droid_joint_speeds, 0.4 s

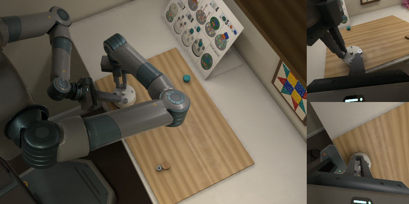R joints 73 15 -92 108 -107 89 47, 485 23 72, -1 0 -100, 72 -69 -1, 18. L joints 55 20 -110 138 -8 -100 92, 433 -23 72, 73 -32 -61, -39 -92 0, 0. Torso joints 775. Base. Camera 34 -846 1534, 30 42 -86, 79 -61 -2

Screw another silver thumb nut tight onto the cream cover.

[-0.18, 0.00, 0.21, 0.00, -0.11, 0.20, 1.94, 0.90, 0.00, 0.00, 0.00, 0.00, 0.00, 0.00, 0.00, 1.00, 0.000, 0.000, 0.000, 0.000]
